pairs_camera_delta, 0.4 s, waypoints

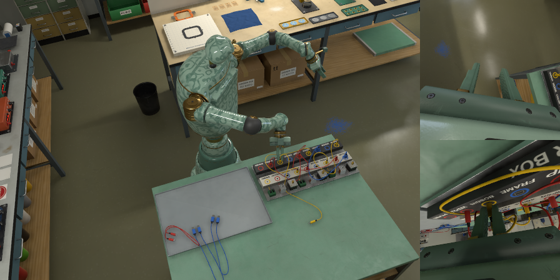R 393 104 1925, 2 100 5, 99 -1 -11, 10. L 677 -396 2049, 66 55 51, -14 76 -64, 40. Base. Camera 1640, -9 -64 -77

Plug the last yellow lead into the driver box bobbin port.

R: position x=+1 y=+8 z=+8 rotation rx=+2.0 ry=-0.2 rz=-0.4 grip=-10 | L: position x=+1 y=+1 z=+0 rotation rx=+0.1 ry=-0.1 rz=+0.0 | base forward=+0 left=+0 turn_left=+0.0
